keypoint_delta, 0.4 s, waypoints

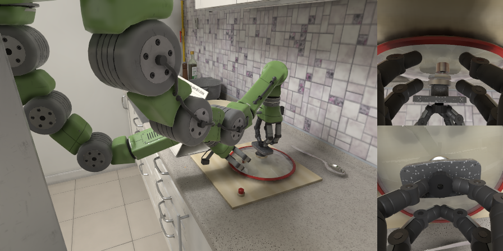R 280 428 825, 0 100 0, -25 0 97, 20, tips 17 -17 145, 18 19 145, -18 4 146, -18 -4 146. L 174 477 785, 67 69 27, -37 0 93, 40, tips 18 28 147, 18 -28 147, -18 -28 146, -18 28 146. Base. Camera 1429, -1 39 92, 100 3 0

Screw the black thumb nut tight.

R500499488478500517518500486t501539473i500447456m500449446r500551446 L500505500497500504501500496t500500500i500499501m500500500r500500500 B500500500
